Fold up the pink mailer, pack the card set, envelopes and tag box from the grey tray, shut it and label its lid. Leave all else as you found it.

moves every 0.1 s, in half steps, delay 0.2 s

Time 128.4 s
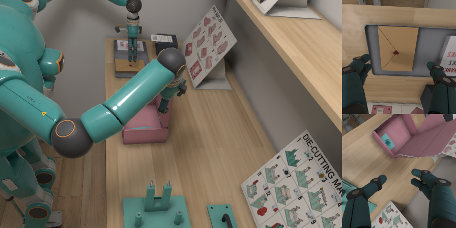C538 R519653465511586550540450577053t500464645i512535647m488534646e462634392 L475702622500600500485500599123t500571645i512431646m488430647e404624635

L495574489500498500500
L494574492
L499550498
L500536500
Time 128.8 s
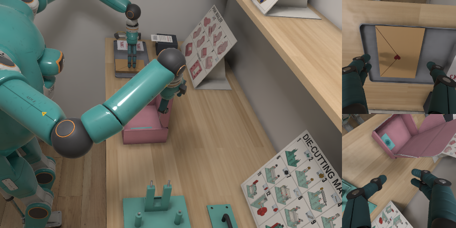C538 R519653465511586550540450577053t500464645i512535647m488534646e462635392 L474712621500600500484500599123t500571645i512431646m488430647e405627635

L500528500
L500516500
hold
hold
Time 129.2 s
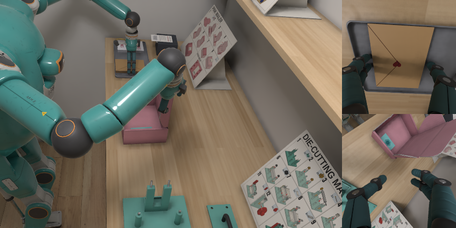C538 R519653465511586550540450577053t500464645i512535647m488534646e462634392 L474720621500600500484500599123t500571645i512431646m488430647e407631634

hold
Lt500492500i500506500m500508500
Lt500489500m500511500
Li500506500m500505500
Lt500502500i500505500m500498500
Lt500496502i500507501m500507501
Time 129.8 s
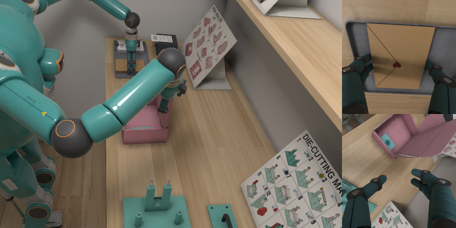C538 R519653465511586550540450577053t500464645i512535647m488534646e462634392 L474720621500600500484500599111t500565646i512436646m488437647e407632634

Lt500485503i500514502m500515502
Lt500474503i500518503m500520502
hold
Lt500474501i500519501m500520501
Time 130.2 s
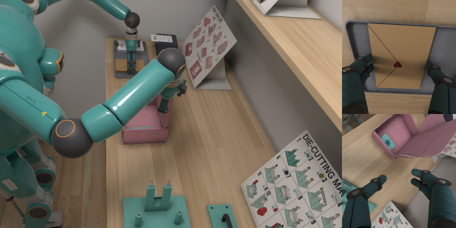C538 R519653465511586550540450577053t500464645i512535647m488534646e462634392 L474720621500600500484500599107t500564646i512440647m488440647e407632634

hold
Lt500476501m500519501
Lt500478501i500518501m500518501
Lt500480501i500516501m500516501
Lt500482501i500514501m500515501
L500488500t500483502i500513501m500513501
L500462500t500484502i500512501m500512501
L502432499t500488502i500509501m500509501
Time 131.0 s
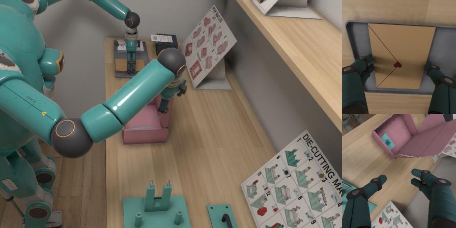C538 R519653465511586550540450577053t500464645i512535647m488534646e462634392 L474720621500600500484500599105t500563646i512441647m488441647e407632634

L499410498t500489502i500508501
L498406490e486456500
L496416473t500487502i500509501
L495440447t500486502
